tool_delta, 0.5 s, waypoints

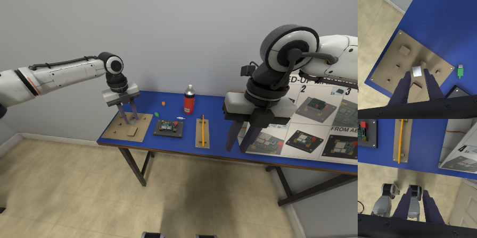R 168 320 203, -1 100 -8, 99 0 -13, 30. L -226 421 421, 0 100 0, 82 0 58, 36. Base. Head 2 45. Camera 1252, 0 71 71, 100 0 0

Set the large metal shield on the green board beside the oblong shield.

R500500500 L500500515500500500497 B500500500
